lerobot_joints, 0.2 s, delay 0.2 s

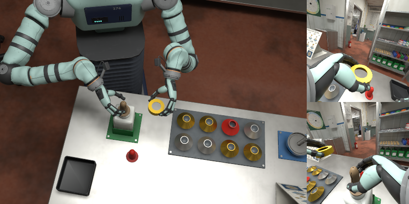R joints 68 50 -55 127 51 -74 143, 486 10 1020, 13 78 -61, 99 -17 0, 42, tips 13 12 104, 18 67 105, 4 67 105. L joints 43 23 -2 128 63 -112 119, 537 131 1077, 38 -73 -57, -89 -46 0, 53, tips 13 -6 104, 18 -71 105, 4 -73 105. Torso joints 223. Camera 1024 -19 2186, -41 12 -90, 15 99 5
{"right_j1.pos": 67.7, "right_j2.pos": 50.0, "right_j3.pos": -55.2, "right_j4.pos": 127.4, "right_j5.pos": 51.0, "right_j6.pos": -73.6, "right_j7.pos": 143.2, "right_grip.pos": 53, "right_thumb_x.pos": 12.8, "right_thumb_y.pos": 12.2, "right_thumb_z.pos": 104.0, "right_index_x.pos": 17.6, "right_index_y.pos": 67.4, "right_index_z.pos": 105.2, "right_middle_x.pos": 3.5, "right_middle_y.pos": 67.2, "right_middle_z.pos": 105.0, "left_j1.pos": 43.2, "left_j2.pos": 23.2, "left_j3.pos": -2.2, "left_j4.pos": 127.7, "left_j5.pos": 63.3, "left_j6.pos": -112.3, "left_j7.pos": 118.6, "left_grip.pos": 66, "left_thumb_x.pos": 12.7, "left_thumb_y.pos": -6.2, "left_thumb_z.pos": 104.3, "left_index_x.pos": 17.6, "left_index_y.pos": -71.4, "left_index_z.pos": 105.3, "left_middle_x.pos": 3.8, "left_middle_y.pos": -72.6, "left_middle_z.pos": 105.4, "t1.pos": 223.2}

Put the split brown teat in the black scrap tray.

{"right_j1.pos": 67.6, "right_j2.pos": 49.7, "right_j3.pos": -55.3, "right_j4.pos": 127.2, "right_j5.pos": 50.6, "right_j6.pos": -73.7, "right_j7.pos": 143.3, "right_grip.pos": 54, "right_thumb_x.pos": 12.3, "right_thumb_y.pos": 11.4, "right_thumb_z.pos": 103.8, "right_index_x.pos": 17.6, "right_index_y.pos": 67.9, "right_index_z.pos": 105.2, "right_middle_x.pos": 3.6, "right_middle_y.pos": 67.6, "right_middle_z.pos": 104.9, "left_j1.pos": 43.2, "left_j2.pos": 23.2, "left_j3.pos": -2.2, "left_j4.pos": 127.7, "left_j5.pos": 63.3, "left_j6.pos": -112.3, "left_j7.pos": 118.5, "left_grip.pos": 47, "left_thumb_x.pos": 15.7, "left_thumb_y.pos": -32.2, "left_thumb_z.pos": 101.3, "left_index_x.pos": 17.2, "left_index_y.pos": -54.5, "left_index_z.pos": 103.2, "left_middle_x.pos": 4.3, "left_middle_y.pos": -62.5, "left_middle_z.pos": 104.1, "t1.pos": 223.2}
